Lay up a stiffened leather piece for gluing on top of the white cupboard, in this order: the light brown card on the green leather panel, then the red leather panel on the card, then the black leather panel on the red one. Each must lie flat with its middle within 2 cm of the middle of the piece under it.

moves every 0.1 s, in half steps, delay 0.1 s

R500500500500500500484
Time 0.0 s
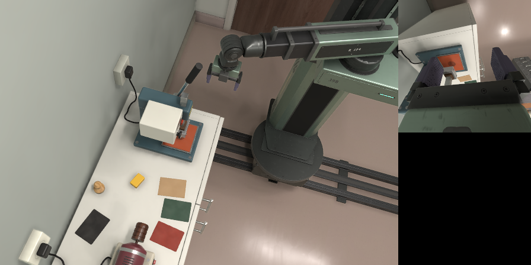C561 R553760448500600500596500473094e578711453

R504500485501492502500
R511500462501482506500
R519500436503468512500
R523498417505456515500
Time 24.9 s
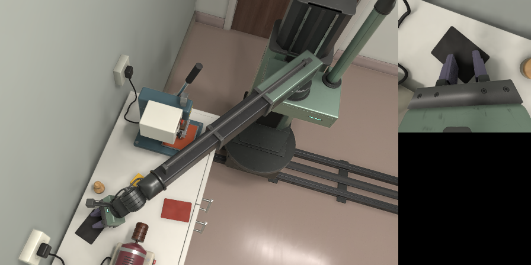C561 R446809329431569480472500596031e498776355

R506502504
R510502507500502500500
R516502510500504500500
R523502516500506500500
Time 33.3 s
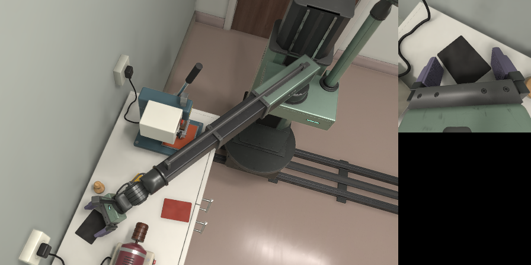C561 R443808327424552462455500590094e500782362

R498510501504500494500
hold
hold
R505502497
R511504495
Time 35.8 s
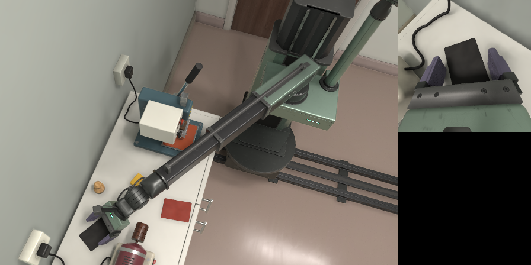C561 R447808319430553453445500583082e500782359

R498508501503500497500
R500506500503500497500
hold
hold
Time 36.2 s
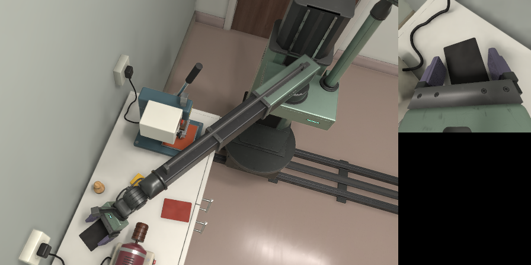C561 R446809319431555453444500583082e499782358

R500504500500500500494
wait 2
R500504500501500497494
hold
R501504497500500500494
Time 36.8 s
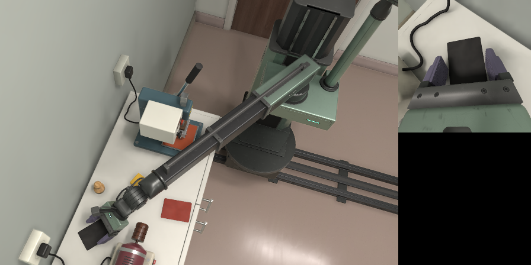C561 R446809319431555453444500583074e499782358

hold
R499504498
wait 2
R499500498
R499490498e499486498
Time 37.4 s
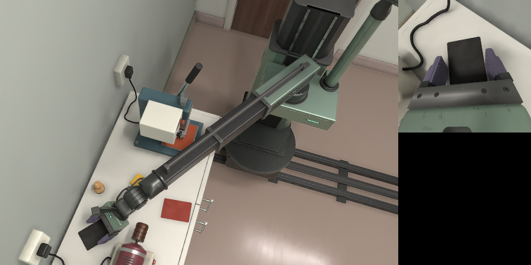C561 R447809319431555453444500583073e499782358

R499480498e499476498
R500478500e499476498
Re500488500
hold
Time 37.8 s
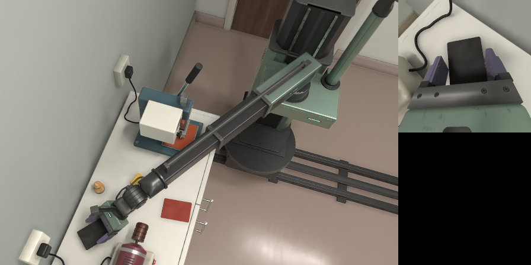C561 R447806319431555453444500583073e499779358

hold
hold
R516500517500502500500
R536500536500504500500
R557498553500508500500
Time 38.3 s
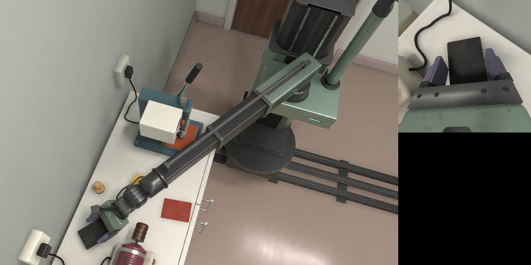C561 R448806320431555454445500583073e500779359

R572500561500512500500
R581500560500516500500
R584500554502522499500
R589502545502526499500
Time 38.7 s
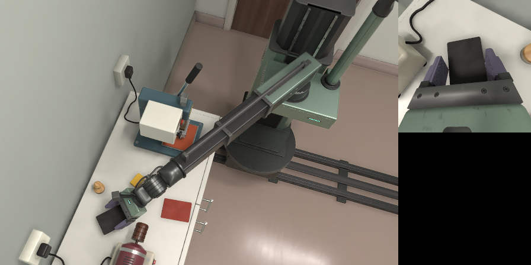C561 R463806333427555459452500588073e517779369

R594502536500530500500
R594502527500534500500
R596500517502536499500
R595500509502536499500
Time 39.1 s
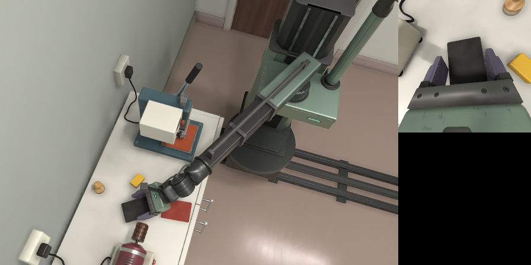C561 R483806341420555476472500596073e539779371

R592500504500536500500
R591502497500536500500
R587502493502536499500
R571502491502530499500
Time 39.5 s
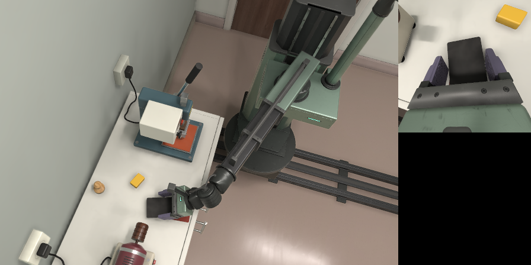C561 R504806343417555498498500600073e559779364

R551502492500520500500
R526502495500512500500
hold
hold
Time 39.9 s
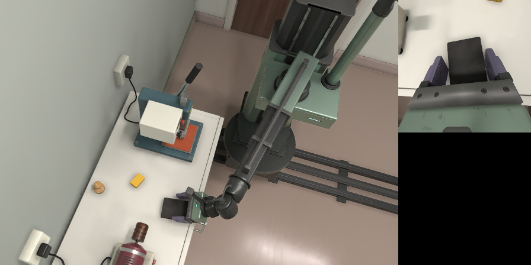C561 R516806341418555512515500599073e568779357

R500500500
hold
R500506500e501508502
R500514500e500514500
R500514500e500514500
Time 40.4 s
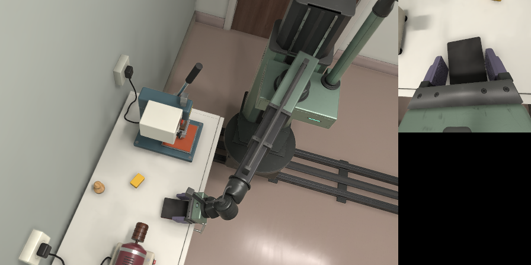C561 R516806341418555513515500599073e568779357

hold
hold
hold
R500500500500500500510
hold
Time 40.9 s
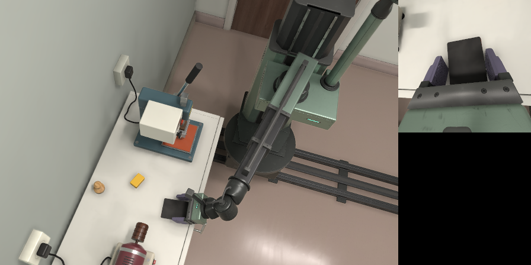C561 R516808341418555513515500599073e568781357

hold
hold
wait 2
R500498500
R500488500e500488500
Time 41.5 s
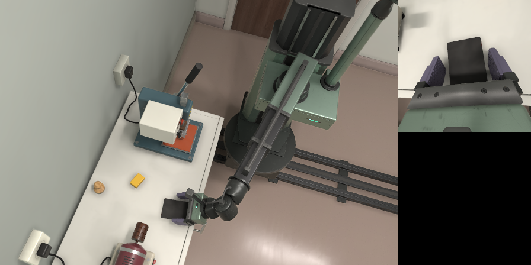C561 R516808341418555513515500599083e568781357

R500472500e500472500
R500456500e500460500
R500446500e503456501
R500442500e504456500
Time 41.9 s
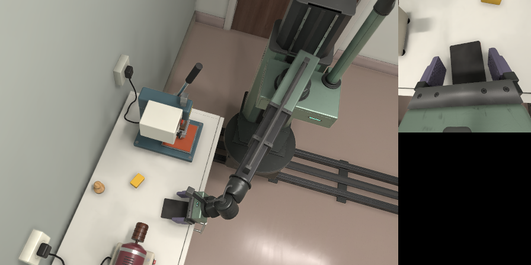C561 R516802341418555513515500599083e568776357

R500446500e503456501
R500452500e500458500
R500450500e500456500
R500450500e500458500
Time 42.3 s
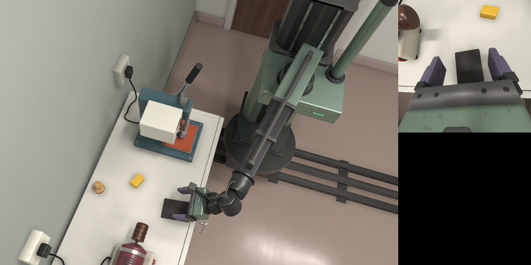C561 R516792341417554513515500599083e569765357

R500456500e498458501
R500470500e496464502
hold
hold
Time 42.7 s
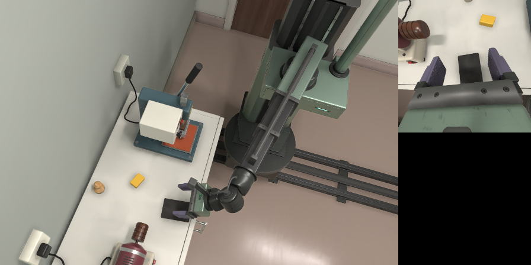C561 R516783341418555513515500599083e568756357

hold
hold
hold
hold
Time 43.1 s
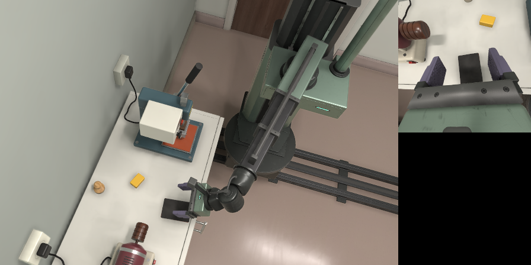C561 R516783341418555513515500599083e568756357

hold
hold
hold
hold
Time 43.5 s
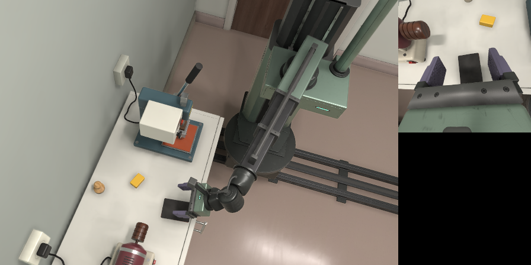C561 R516783341418555513515500599083e568756357

hold
hold
hold
hold
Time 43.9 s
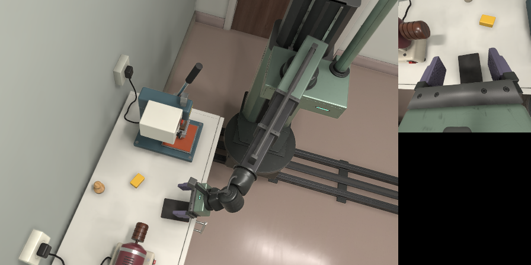C561 R516783341418555513515500599083e568756357

done
